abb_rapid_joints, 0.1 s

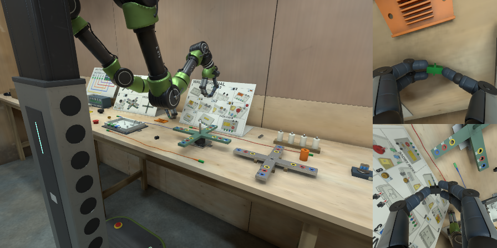R joints -4 14 114 -19 -92 -157, 567 -224 213, -1 0 -100, -90 43 0, 15, tips 0 -17 145, 12 15 146, -12 17 147. L joints -19 30 53 -42 -82 -87, 635 109 -1, 1 3 -100, 38 93 3, 23, tips 0 21 128, 12 -20 130, -12 -19 130. Torso joints 687. Base. Camera -411 -757 412, 78 54 -32, 57 -82 0
T_ROB_R: MoveAbsJ [-3.9,14.4,113.9,-18.6,-92.2,-157.4], vmax, fine, tool0;
T_ROB_R: g_MoveTo 15.4;
T_ROB_R: Set_thumb [0.0,-16.7,145.1];
T_ROB_R: Set_index [11.5,14.8,146.4];
T_ROB_R: Set_middle [-11.5,16.8,147.0];
T_ROB_L: MoveAbsJ [-19.3,29.8,52.8,-42.2,-82.3,-87.1], vmax, fine, tool0;
T_ROB_L: g_MoveTo 23.0;
T_ROB_L: Set_thumb [0.0,20.8,128.4];
T_ROB_L: Set_index [11.5,-19.9,129.9];
T_ROB_L: Set_middle [-11.5,-18.8,129.8];
Set_torso [687.4];
Set_base [0.0,0.0,0.0];

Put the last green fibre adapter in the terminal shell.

T_ROB_R: g_MoveTo 0.6;
T_ROB_R: Set_thumb [0.0,-12.4,143.4];
T_ROB_R: Set_index [11.5,12.6,145.3];
T_ROB_R: Set_middle [-11.5,11.0,145.0];
T_ROB_L: MoveAbsJ [-19.3,29.6,53.4,-42.0,-82.7,-87.3], vmax, fine, tool0;
T_ROB_L: g_MoveTo 19.7;
T_ROB_L: Set_thumb [0.0,18.8,128.6];
T_ROB_L: Set_index [11.5,-17.9,130.2];
T_ROB_L: Set_middle [-11.5,-17.8,130.1];
Set_base [-0.1,-0.1,0.0];
